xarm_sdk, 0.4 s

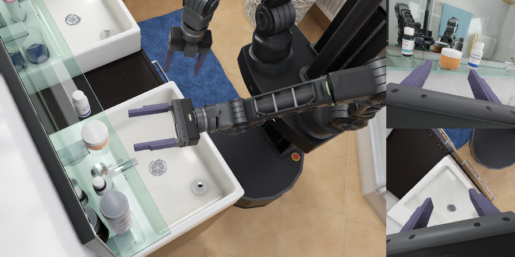R 449 -158 1126, 13 5 -99, -88 47 -9, 78. L 682 2 1239, 95 -31 0, -31 -95 0, 78. Camera 824 317 2039, -30 -29 -91, -85 51 12
right.set_servo_cartesian([448.7, -157.7, 1126.0, -174.7, 6.0, -117.9])
right.set_gripper_position(600)
left.set_servo_cartesian([681.6, 2.1, 1238.6, -13.5, -89.7, 175.2])
left.set_gripper_position(605)

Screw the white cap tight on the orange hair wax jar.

finish()
